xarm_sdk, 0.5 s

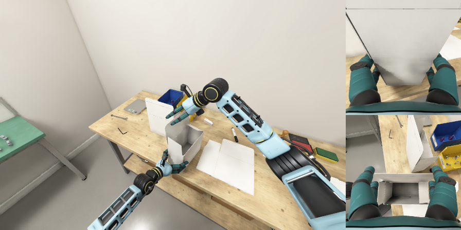R 587 -33 359, 40 50 -77, 78 -63 0, 112, tips 19 -66 131, 19 66 131, -19 66 131, -19 -66 131. L 496 -19 107, 71 -63 -31, -67 -75 0, 111, tips 19 64 132, 19 -63 132, -19 -58 132, -19 59 132. Base. Head 0 40. Camera 138 -1 723, 77 0 -64, 0 -100 0
right.set_servo_cartesian([586.9, -33.2, 358.8, -179.8, -40.0, 50.9])
right.set_gripper_position(850)
right.move_thumb(18.6, -66.1, 131.2)
right.move_index(18.6, 65.7, 131.2)
right.move_middle(-18.6, 66.4, 131.3)
right.move_ring(-18.6, -65.9, 131.1)
left.set_servo_cartesian([496.3, -19.3, 106.5, -179.3, -72.2, -42.4])
left.set_gripper_position(843)
left.move_thumb(18.5, 63.8, 131.5)
left.move_index(18.6, -63.2, 131.6)
left.move_middle(-18.6, -57.8, 131.7)
left.move_ring(-18.6, 58.7, 131.7)
base.move(0.0, 0.0, 0.0)
head.move(-0.1, 40.0)

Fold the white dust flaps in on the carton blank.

right.set_servo_cartesian([613.4, 4.6, 334.4, -180.1, -39.9, 51.1])
right.move_thumb(18.6, -66.9, 131.4)
right.move_index(18.6, 65.5, 131.3)
right.move_middle(-18.6, 66.3, 131.4)
right.move_ring(-18.6, -66.5, 130.5)
left.set_servo_cartesian([496.7, -18.6, 106.1, -179.3, -72.1, -42.4])
left.set_gripper_position(729)
left.move_thumb(18.5, 58.3, 133.4)
left.move_index(18.6, -53.5, 134.6)
left.move_middle(-18.6, -36.8, 134.6)
left.move_ring(-18.6, 36.7, 134.7)
